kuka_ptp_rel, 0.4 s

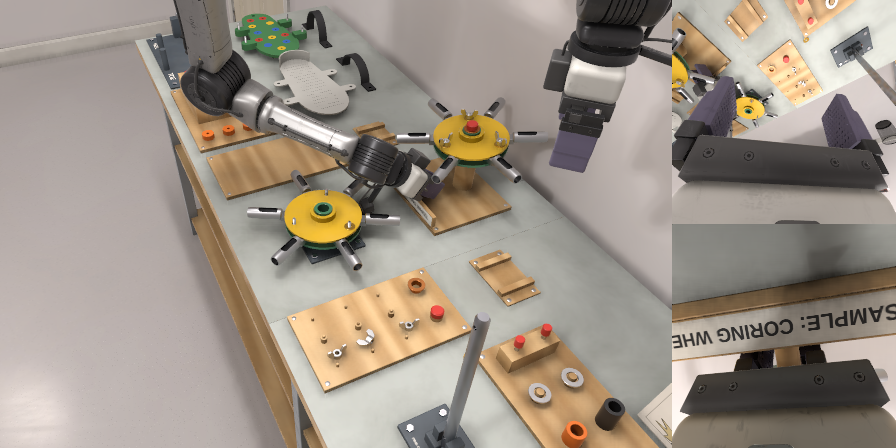R joints -20 -8 -19 96 36 -54 107, 288 62 31, 28 74 -62, -94 35 0, 27. L joints 73 -10 -65 57 60 -103 80, 579 -120 375, 0 0 -100, 36 -93 0, 94. Torso joints 506. Base. Camera 755 -727 756, -49 54 -68, 74 68 0

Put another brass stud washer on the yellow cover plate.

R: PTP_REL {A1 -0.28, A2 0.13, A3 0.05, A4 0.28, A5 0.10, A6 -0.04, A7 -0.09}
R: GRIP(26.6)
